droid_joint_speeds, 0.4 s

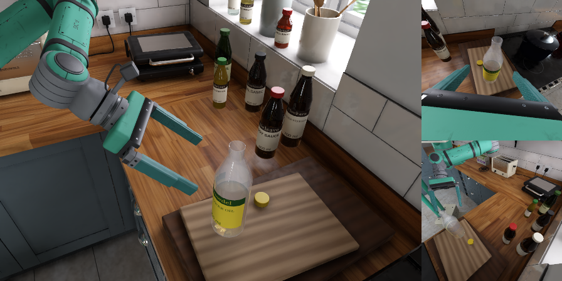R joints 7 107 79 143 124 75 -87, 210 -519 1170, 22 -76 -62, -96 -28 0, 128. Camera -190 -675 1589, 73 22 -65, 31 -95 3

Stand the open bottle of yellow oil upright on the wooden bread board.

[0.00, 0.00, 0.00, 0.00, 0.00, 0.00, 0.00, 0.00]
